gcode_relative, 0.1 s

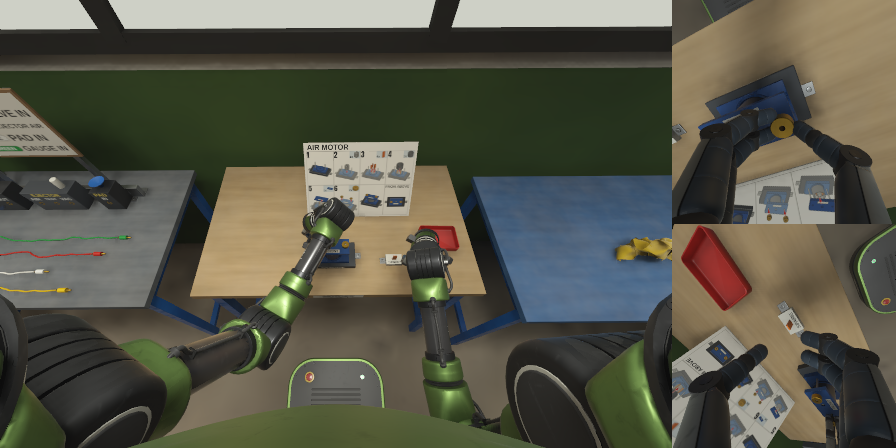R 467 -240 176, 30 -1 -95, -84 47 -27, 36, tips 0 -27 145, 12 26 147, -12 26 146. L 532 60 108, 0 0 -100, 45 89 0, 16, tips 0 17 143, 12 -16 146, -12 -15 146. Base. Head 0 58. Camera 102 -1 927, 53 0 -85, 0 -100 0

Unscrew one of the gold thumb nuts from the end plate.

T1 G91 G1 X0.0 Y0.0 Z0.0 A0.0 B0.0 C0.0 S36.3
T2 G91 G1 X-0.5 Y1.0 Z9.0 A0.0 B0.1 C0.2 S0.8
